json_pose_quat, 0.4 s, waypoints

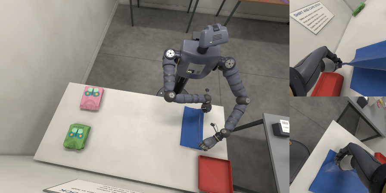R 324 172 103, -2 -27 -96, 9 96 -27, 0, tips 15 46 122, 21 54 125, 4 55 124, -12 51 122, -28 53 109. L 676 154 103, 38 -25 -89, -45 79 -42, 0, tips 15 -42 125, 23 -52 126, 4 -50 125, -12 -47 122, -28 -49 109. Base. Camera 843 -304 1298, -41 -7 -91, -17 99 1
{"right": {"position": [0.324, 0.172, 0.103], "rotation": [0.004, -0.048, -0.990, 0.135], "gripper": 0.000, "thumb": [0.015, 0.046, 0.122], "index": [0.021, 0.054, 0.125], "middle": [0.004, 0.055, 0.124], "ring": [-0.012, 0.051, 0.122], "little": [-0.028, 0.053, 0.109]}, "left": {"position": [0.676, 0.154, 0.103], "rotation": [0.153, -0.270, 0.934, -0.180], "gripper": 0.000, "thumb": [0.015, -0.042, 0.125], "index": [0.023, -0.052, 0.126], "middle": [0.004, -0.050, 0.125], "ring": [-0.012, -0.047, 0.122], "little": [-0.028, -0.049, 0.109]}, "base": [0.000, 0.000, 0.000]}

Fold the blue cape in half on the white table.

{"right": {"position": [0.323, 0.187, 0.088], "rotation": [0.004, -0.048, -0.988, 0.144], "thumb": [0.017, 0.052, 0.119], "index": [0.020, 0.049, 0.122], "middle": [0.004, 0.053, 0.123]}, "left": {"position": [0.678, 0.168, 0.088], "rotation": [0.161, -0.272, 0.932, -0.177], "thumb": [0.016, -0.060, 0.119], "index": [0.020, -0.040, 0.122], "middle": [0.004, -0.046, 0.124]}}
